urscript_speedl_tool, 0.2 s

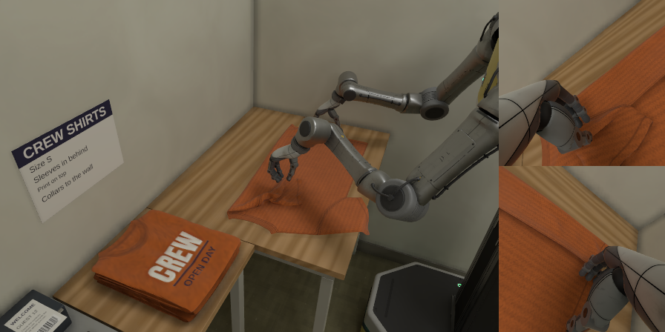R 347 807 1466, 22 97 -10, -88 24 41, 75, tips 11 5 134, 25 96 135, 7 97 135, -11 97 132. L 122 771 1062, 8 100 -4, 90 -9 -42, 13, tips 16 -36 134, 25 -65 135, 7 -65 135, -11 -65 131. Base. Camera 854, 0 56 83, 100 0 0

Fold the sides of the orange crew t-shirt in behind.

speedl(in_tool([-0.006, -0.023, -0.009, 0.00, 0.00, 0.00]), a=5) # right
rq_move(72) # right
set_thumb([0.000, 0.000, 0.000]) # right
set_index([0.000, 0.000, 0.000]) # right
set_middle([0.000, 0.000, 0.000]) # right
set_ring([0.000, 0.000, 0.000]) # right
speedl(in_tool([-0.002, -0.025, -0.016, 0.11, 0.00, 0.00]), a=5) # left
rq_move(223) # left
set_thumb([0.000, 0.000, 0.000]) # left
set_index([0.000, 0.000, 0.000]) # left
set_middle([0.000, 0.000, 0.000]) # left
set_ring([0.000, 0.000, 0.000]) # left
set_base([0.000, 0.000, 0.00])
